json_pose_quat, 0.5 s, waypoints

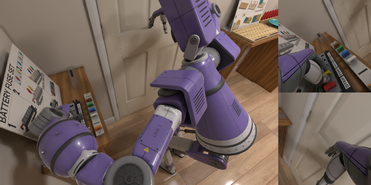R 436 -212 221, 0 0 -100, 100 0 0, 96, tips 15 -12 123, 21 106 124, 4 106 125, -13 107 122. L 412 467 48, 5 -3 -100, -90 42 -5, 7, tips 15 -36 124, 24 -59 125, 7 -58 125, -10 -43 56. Base. Camera -12 514 588, 42 -51 -75, -77 -63 0
{"right": {"position": [0.436, -0.212, 0.221], "rotation": [0.000, 0.707, 0.707, 0.000], "gripper": 0.096, "thumb": [0.015, -0.012, 0.123], "index": [0.021, 0.106, 0.124], "middle": [0.004, 0.106, 0.125], "ring": [-0.013, 0.107, 0.122]}, "left": {"position": [0.412, 0.467, 0.048], "rotation": [0.013, -0.537, 0.843, -0.024], "gripper": 0.007, "thumb": [0.015, -0.036, 0.124], "index": [0.024, -0.059, 0.125], "middle": [0.007, -0.058, 0.125], "ring": [-0.010, -0.043, 0.056]}, "base": [0.000, 0.000, 0.000]}

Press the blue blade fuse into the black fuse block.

{"right": {"position": [0.436, -0.212, 0.222]}, "left": {"position": [0.409, 0.406, 0.075], "rotation": [0.018, -0.540, 0.841, -0.031], "gripper": 0.012, "thumb": [0.015, -0.033, 0.124], "index": [0.024, -0.060, 0.125], "middle": [0.006, -0.060, 0.124], "ring": [-0.010, -0.042, 0.061]}}
